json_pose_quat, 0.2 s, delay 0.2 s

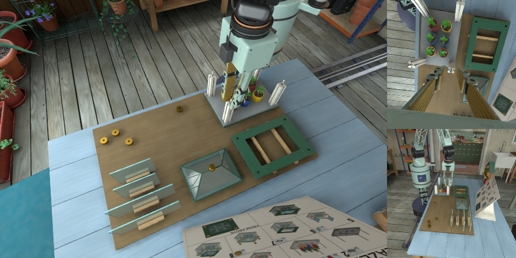R 663 230 174, 1 0 -100, 43 90 0, 39. Base. Camera 1056 413 680, -37 -34 -86, -66 75 -1
{"arm": {"position": [0.663, 0.230, 0.174], "rotation": [0.004, 0.222, 0.975, 0.001], "gripper": 0.039}, "base": [0.000, 0.000, 0.000]}

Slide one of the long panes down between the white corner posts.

{"arm": {"position": [0.743, 0.237, 0.216], "rotation": [0.002, 0.220, 0.975, 0.001]}}
